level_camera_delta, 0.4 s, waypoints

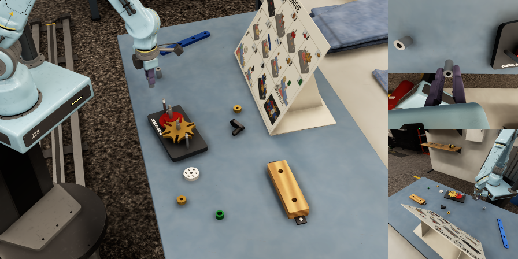R -201 996 1370, 0 100 1, 43 1 -90, 17. Camera 1064, -5 66 75, 100 7 0

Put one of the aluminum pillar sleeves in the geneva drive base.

R526443438500500500483
